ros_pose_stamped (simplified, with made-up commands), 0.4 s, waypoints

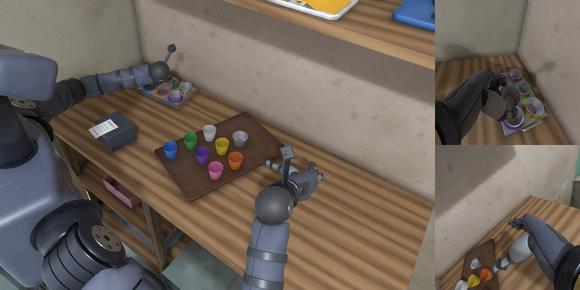R 575 -254 267, 45 76 -47, 81 -57 -14, 96, tips 15 -12 123, 21 106 124, 4 106 125, -13 107 122, -28 104 102. L 635 465 111, 61 16 -78, 30 -95 3, 34, tips 15 -11 124, 15 -78 125, 6 -43 71, -10 -40 64, -21 -39 58. Base. Camera 92 -531 863, 45 53 -71, 78 -62 3
right_pose: {position: {x: 0.5754, y: -0.2536, z: 0.2669}, orientation: {x: -0.776, y: -0.363, z: -0.427, w: 0.289}}
right_gripper: {position: 0.0960}
right_thumb: {thumb_x: 0.0149, thumb_y: -0.0120, thumb_z: 0.1231}
right_index: {index_x: 0.0211, index_y: 0.1056, index_z: 0.1242}
right_middle: {middle_x: 0.0039, middle_y: 0.1063, middle_z: 0.1253}
right_ring: {ring_x: -0.0126, ring_y: 0.1067, ring_z: 0.1216}
right_little: {little_x: -0.0282, little_y: 0.1044, little_z: 0.1022}
left_pose: {position: {x: 0.6352, y: 0.4651, z: 0.1109}, orientation: {x: -0.931, y: -0.147, z: -0.332, w: 0.034}}
left_gripper: {position: 0.0344}
left_thumb: {thumb_x: 0.0154, thumb_y: -0.0114, thumb_z: 0.1239}
left_index: {index_x: 0.0151, index_y: -0.0781, index_z: 0.1252}
left_middle: {middle_x: 0.0062, middle_y: -0.0435, middle_z: 0.0711}
left_ring: {ring_x: -0.0096, ring_y: -0.0401, ring_z: 0.0636}
left_little: {little_x: -0.0213, little_y: -0.0390, little_z: 0.0575}
base: {forward: 0.0000, left: 0.0000, turn_left: 0.000}

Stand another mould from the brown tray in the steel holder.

left_pose: {position: {x: 0.6019, y: 0.5738, z: 0.0976}, orientation: {x: -0.901, y: -0.276, z: -0.325, w: 0.078}}
left_gripper: {position: 0.0312}
left_thumb: {thumb_x: 0.0153, thumb_y: -0.0135, thumb_z: 0.1239}
left_index: {index_x: 0.0154, index_y: -0.0755, index_z: 0.1248}
left_middle: {middle_x: 0.0062, middle_y: -0.0435, middle_z: 0.0710}
left_ring: {ring_x: -0.0096, ring_y: -0.0402, ring_z: 0.0634}
left_little: {little_x: -0.0209, little_y: -0.0390, little_z: 0.0584}
